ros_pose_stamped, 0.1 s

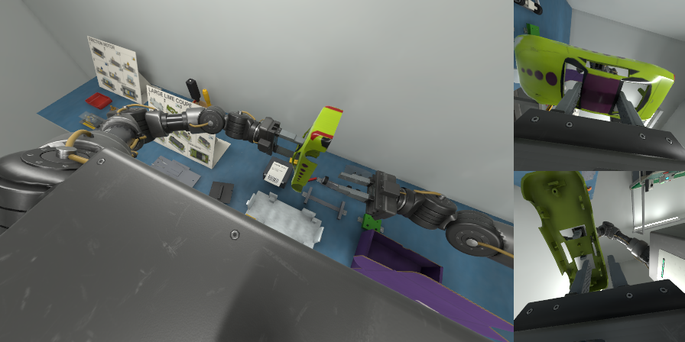R 392 -88 1197, -10 99 0, -99 -10 0, 31. L 440 58 1200, 0 -100 0, 0 0 100, 62. Base. Camera 110 28 1617, 44 22 -87, 45 -89 0
right_pose: {position: {x: 0.3918, y: -0.0883, z: 1.1972}, orientation: {x: -0.524, y: 0.472, z: 0.527, w: 0.474}}
right_gripper: {position: 0.0305}
left_pose: {position: {x: 0.4404, y: 0.0578, z: 1.1999}, orientation: {x: 0.708, y: 0.001, z: -0.003, w: 0.707}}
left_gripper: {position: 0.0617}
base: {forward: 0.0000, left: 0.0000, turn_left: 0.000}

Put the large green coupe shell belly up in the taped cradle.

right_pose: {position: {x: 0.3908, y: -0.0867, z: 1.1978}, orientation: {x: -0.525, y: 0.472, z: 0.526, w: 0.474}}
left_pose: {position: {x: 0.4393, y: 0.0595, z: 1.2016}, orientation: {x: 0.705, y: 0.002, z: 0.001, w: 0.709}}
left_gripper: {position: 0.0517}
base: {forward: -0.0024, left: -0.0001, turn_left: 0.105}
